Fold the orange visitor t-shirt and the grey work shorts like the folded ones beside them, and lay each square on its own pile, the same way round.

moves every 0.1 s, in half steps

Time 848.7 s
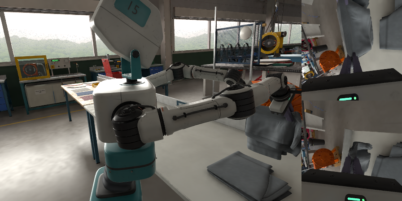C514 R652580455558573536438569462008e554535382 L628580494558573536438569462009e532526519

R535516518 L532516522503500497500
R524524512 L523524516
R510530502 L509530506
R494524492 L489530493
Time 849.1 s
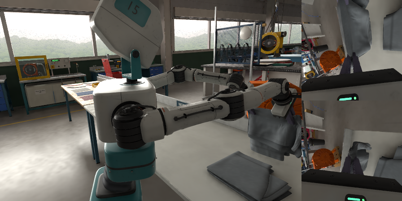C514 R655586458559572536438569462008e552540393 L632586496559572537438569463009e533530518

R477522482 L473524485e496498509
R463520475 L462522479e496494507
R455522471 L456520475e496496507
R455524471 L455522475
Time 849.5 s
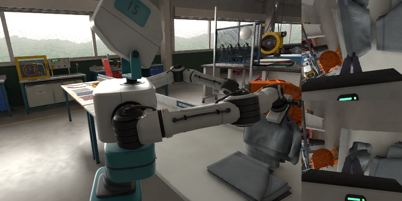C514 R648590453559572536439570462008e555538377 L623591491560571537439570463009e533529520

R457524472 L458524478
R461528474e496490448 L463530481
R466532478e497496460 L469532483
R470536481e496502464 L471534483
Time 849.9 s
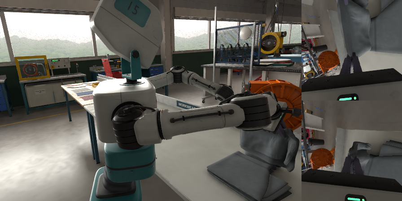C514 R640597448559572536439570462008e554536366 L616597487559572537439570463009e532531521

R472536479e496504466 L471536483
R470534479e495502468 L469536483
R468530480 L467530482
R466526478 L467526482
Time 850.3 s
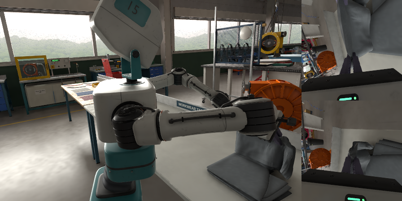C514 R634604444559572536439570462008e554537359 L609604483559571537439570463009e533533521

R465524475 L465524482
R464522477 L465522482
R466520478 L467518482
R470516479 L471514485
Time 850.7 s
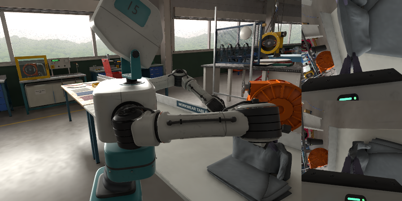C514 R626608440559572536439570462008e552538353 L602608479560572537439570463009e534535520

R474512481 L477512486
R479510485 L480510489e501496494
R482508488 L483508492
R486506491 L487504495
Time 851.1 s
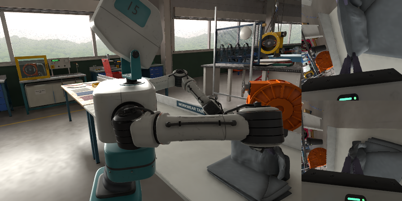C514 R622610437559572537439570462008e551539348 L598610476559572537439570463009e535535518

R492504492 L493502496
R495502495
hold
L500500502
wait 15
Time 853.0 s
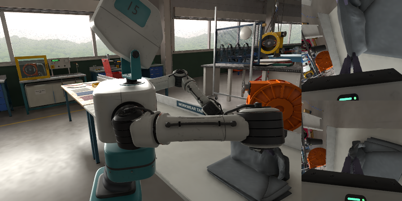C514 R622610437559572536439569462008e551539348 L598610476559572537439570463009e535536518

R495502495 L496502499
R492504492 L493504496
R486508489502502499500 L485506492
R479512485 L480510489500500498500
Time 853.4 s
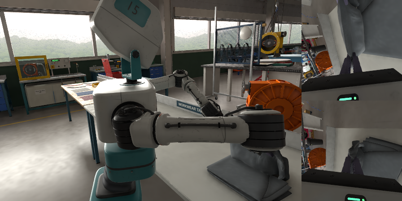C514 R620611436560571537439570463008e550540346 L595611475560572537439570463009e535536517

R474516481502500499500 L475516486
R470518481e488508471 L471518483502500499500
R466520478500500498500e489510475 L469520483502500499500
R464524477500502498500e488514473 L469522483
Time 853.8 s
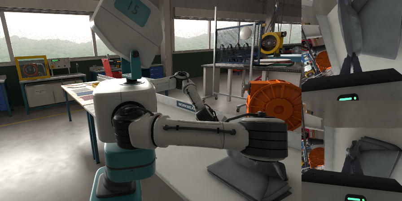C514 R613615432561570537440571463008e548542341 L589615471561570537440571464009e536538514

R466526478502502499500 L467526482500500498500
R468524480502500499500 L469524483
R468524480502500499500 L469524483502500499500
R468528480 L469526484
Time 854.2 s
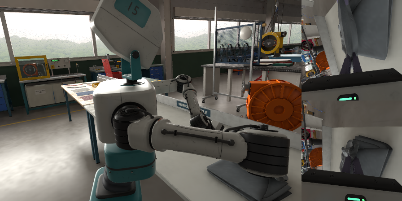C514 R607621428562569538441572464008e546547335 L583621467562569538441572464009e538542510

R470528481500500498500 L471528483500500498500
R470528481501500496500 L471530483500500498500
R469530483 L473530485502500499500e507518471
R471530483502502499500 L473530485502500499500
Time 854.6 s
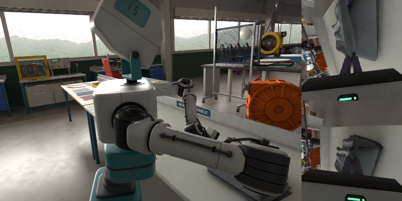C514 R601627424563567538443574465008e543552331 L577627463563568538442574465009e539547505

R477526486 L476526488
R480522487502500499500 L482520490
R486516491 L487514493
R491510494 L493510496502498499500
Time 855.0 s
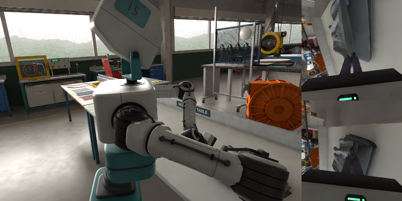C514 R597631422564566539443575466008e540557328 L573631461563567538443574465009e539551502

hold
L498502500500500500500
hold
hold
hold
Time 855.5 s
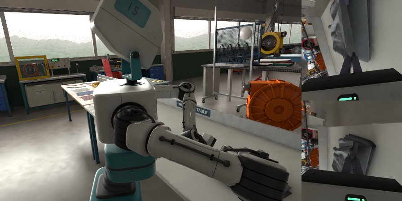C514 R597632422564567539443575466008e540557328 L573632461563567539443574465009e539552501

R495504497 L498504500
R492508500 L494510499
R486512507502498499500e474560488 L492514498502500499500
R487516501e446608477 L493516496
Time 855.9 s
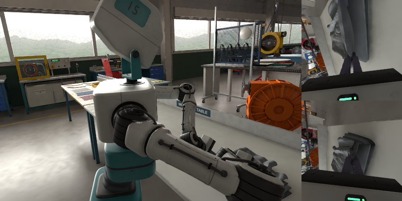C514 R595634423563566540443575466008e538563327 L572634461564566540444575466009e539553500

R487514501503498497500e432624484 L491516494500500498500
R490510508e426624499 L491516496500500498500
R493512496501502496500e416620507 L493512496
R496512489501502496500e407618521 L493512496500500498500
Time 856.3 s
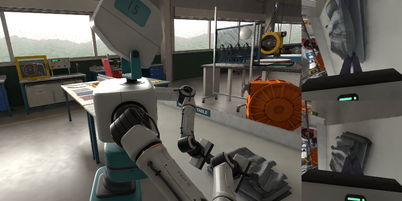C514 R594637422565565540445576466008e522589326 L570637460565565540445576466009e539556497

R496510489e398616542 L495512497502500499500
R499510485500502498500e421580539 L496506499
R501508488e463534518
R501502494 L498502500
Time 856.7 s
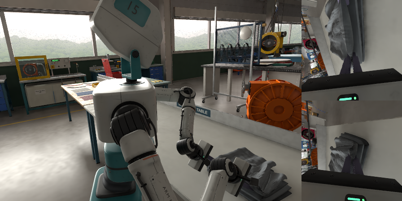C514 R593639421565564540445577466008e507605332 L570638460565564540445577467009e539557496

R500500498500502500500 L500502500
hold
hold
R500500498
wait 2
R502498499 L500498500500500500507
R504496499500500500510 L502498500500500500510
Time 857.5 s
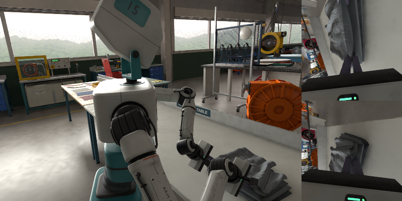C514 R593638420566564540445577467008e507606332 L570638460565564540445577467009e539557496

R504494501 L502496500498500500509
R504490501498500501522 L502496500498502500512
R504488501 L502492500500502502500
R502490500500500502528 L501490502500500502517
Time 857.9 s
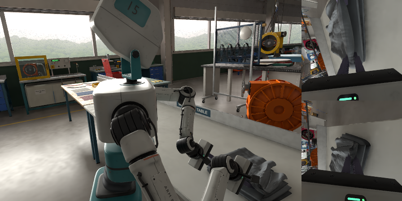C514 R594637421565565539445576466008e509605333 L570637460566565539445576467020e539556497

R502494500500500502500 L501492502
R502494500 L500496500500500502500
L500496500500500502500
R498498500
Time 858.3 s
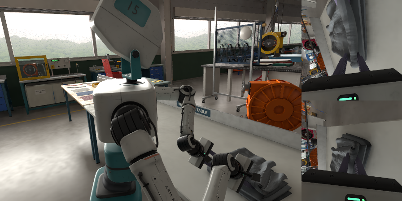C514 R594636421564566539444575466030e510605333 L570636460565565539444576466036e539555498

R496498499500500502500 L499500498
R493500496 L495500497498500501500
R489498493497500503500 L487498493497500503500
R482498490497500505500 L484496490497500505500
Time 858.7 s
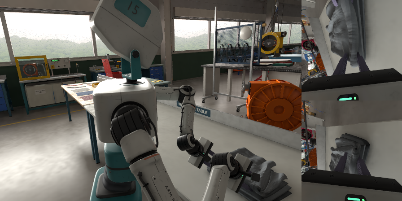C514 R593635420563567538443574465036e510604332 L569636459564567538443574465036e539555498

R478494489497500505500 L477494486496500507500
R473492483494500507500 L473492483496500507500
R466488480493500511500 L468488480493500511500
R462484479492500515500 L462484477491500514500
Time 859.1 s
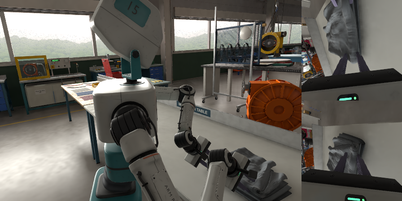C514 R587634416559572536439569462036e510602329 L563634455559572535438569463036e539555498

R468478480490500516500 L465480482490500516500
R475474484490500518500 L473476485492500517500
R487468493490500518500 L487466493492500517500
R500460502490500516500 L500460500491500514500e497468530
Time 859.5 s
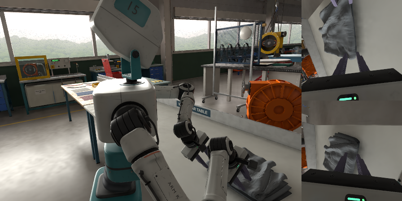C514 R581628413550581530430558458036e516598330 L557628452550581530430558458036e539552502

R507454506491500514500 L509456504491498514500
R511452507492500515500 L511452507492500515500
R515456508492500515500 L513456507492500515500
R516460510493500513500 L514460509493500513500
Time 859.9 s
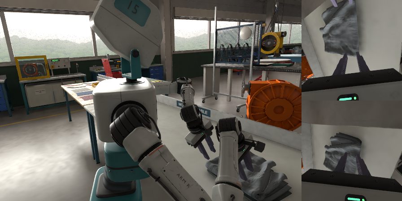C514 R584618414540588525425547454036e528593337 L559618453541588525425547454036e538545511

R518464512493500511500e553460529 L520464513493500511500
R522468513493500511500e554448523 L523466514493500511500
R527468515493500511500e552444524 L527468515493500511500
R529470517493500511500e547444529 L529470517493500511500
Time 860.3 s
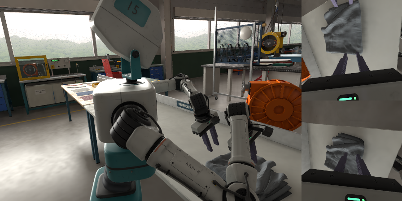C514 R588610417532593520421538452036e539583343 L564610456533592520421538452036e535541518

R532472520493500511500e542444532 L530472519493500511500
R534474520493500511500e539442534 L534474520493500511500
R534478520494500509500e533448532 L534480520494500509500
R531482517496500507500e525460533 L532484520494500507500
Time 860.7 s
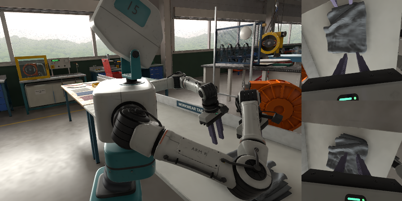C514 R596605422525596514418529450036e548571351 L571605461525596515418529451036e533540523

R527486515497500505500 L527486517497500505500
R522490513497500503500 L520490511497500505500
R514494509497500503500 L515494508
R509496504 L509498506500498502500
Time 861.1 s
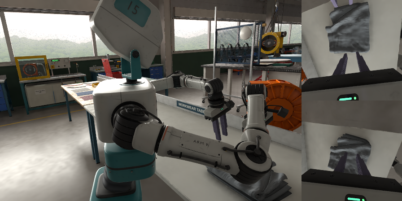C514 R600602424520597512417524449036e551566357 L576602463521597512417525450036e533539524

R506498501 L505498503
L502500500500500500500
L500500500
hold
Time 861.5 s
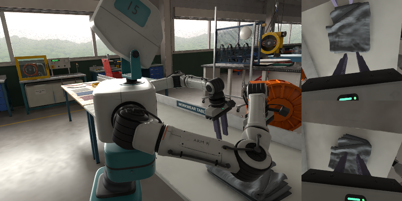C514 R601602425521597512417524449036e551566358 L577602464521597512417524450036e533539524

hold
B500500503
B499500508
B499500514
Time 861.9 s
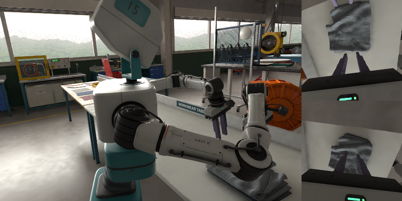C514 R601602427520597512418524448036e552566359 L576602466521597513418524448036e531539525

B499500520
B499500525
R500502502 B498500530
L500500502 B497500536
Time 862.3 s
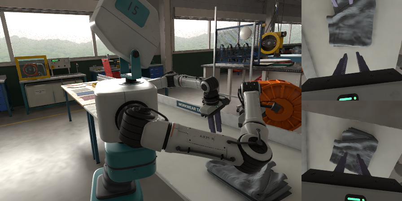C514 R600602439519597514422524442036e556566366 L572602475520597514423524442036e524539530

R500500502 B497500541
B497500546
B497500550
B497500555
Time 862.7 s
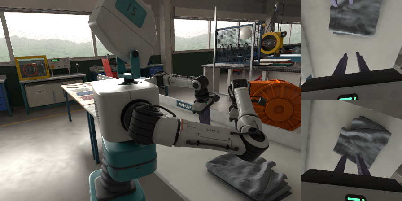C514 R596602459517597517432524431036e563566380 L563602491517597517432524431036e508539538

B496500559
R500500502 L498500501 B496499563
B496499567
B496500571
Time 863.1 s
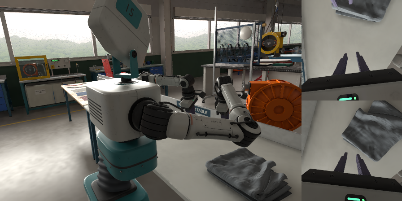C514 R586602486513597520447524419036e569566401 L547602511514597520447524419036e485539546

B495500573
B495500576
R498498500 B495500579
B495499581
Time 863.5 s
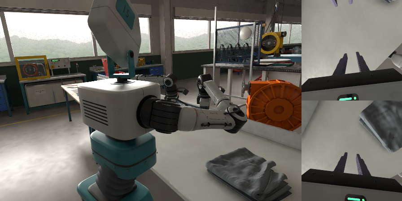C514 R567602514508597522467524408036e571566427 L524602529509597523467524409036e455539549

B495499582
B495500583
B495500584
B494500585
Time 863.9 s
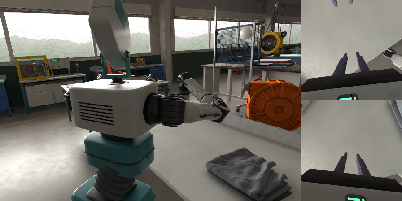C514 R540602539503597523492524403036e566566456 L494602542503597524492524403036e423539544

B494499585
B495499584
B495499584
B495500583
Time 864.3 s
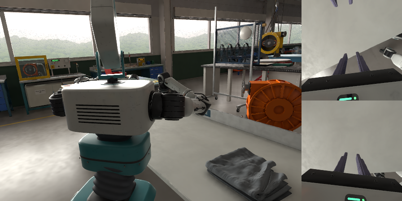C514 R508602556496597523517524404036e554566482 L462602547496597524517524404036e393539530

B495500582
B495500580
B495500578
B495500575
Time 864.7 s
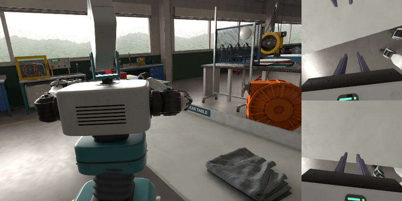C514 R478602563492597522537524410036e536566504 L435602545491597523537524410036e368539511

B495499572
B496499569
R502500500 B496500566
B496500562
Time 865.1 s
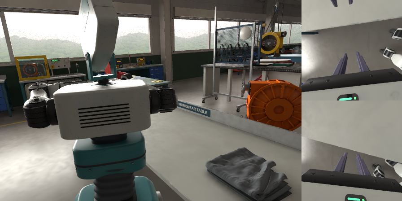C514 R444602564487597519557524421036e517566518 L407602536486597520557524421036e352539490

B496500558
B497500553
R502500500 L502500500 B497500549
B497500544
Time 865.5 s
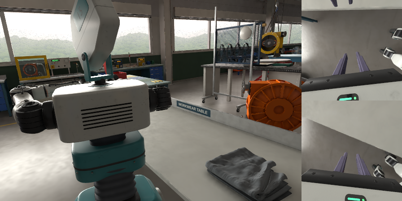C514 R422602560484597517569524431036e500566527 L389602527483597517569524432036e342539471

B497500539
B498500534
R502500500 B498500529
L501500502 B499500523
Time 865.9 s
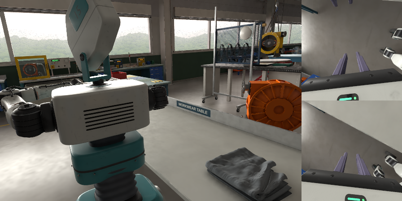C514 R408602555482597515575524439036e489566530 L379602519482597516575524439036e337539458

B499500517
R502500500 B499500512
B499500507
hold
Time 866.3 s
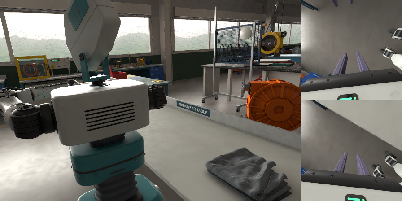C514 R404602553481597515577524441036e485566531 L377602517481597515577524441036e336539454

hold
hold
B501500500
B504500500
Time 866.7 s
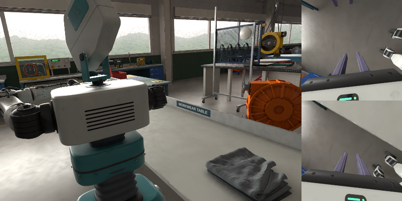C514 R404602554481597515577524441036e485566532 L377602517481597515577524441036e336539454

B509500500
B514500500
B519500500
B523500500
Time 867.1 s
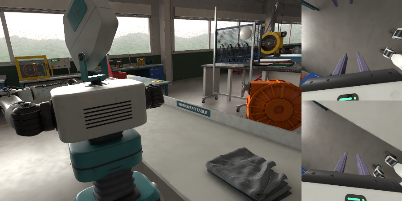C514 R401602560481597515577524441036e482566537 L373602523481597515577524441036e334539459

B527500500
B531500500
B536500500
B540500500
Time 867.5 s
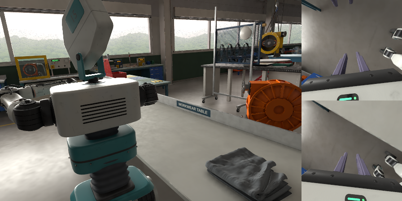C514 R394602572481597515577524441036e476566548 L366602535481597515577524441036e327539470

B544500500
B548500500
B551500500
B554500500
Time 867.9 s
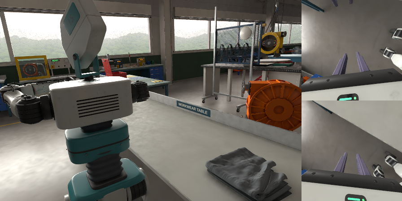C514 R384602591481597515577524441036e466566567 L356602554481597515577524441036e317539489

B557500500
B561500500
B563500500
B565500500
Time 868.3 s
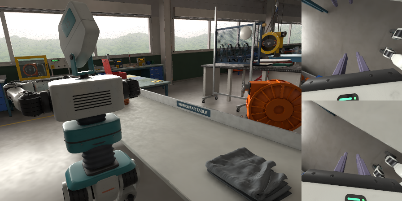C514 R371602615481597515577524441036e453566590 L343602578481597515577524441036e304539512

B567500500
B570500500
B571500500
B572500499
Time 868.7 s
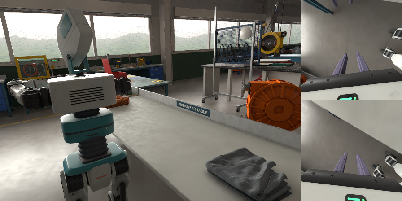C514 R356602642481597515577524441036e439566617 L328602605481597515577524441036e290539539

B573500499
B574500500
B574500500
B575500500
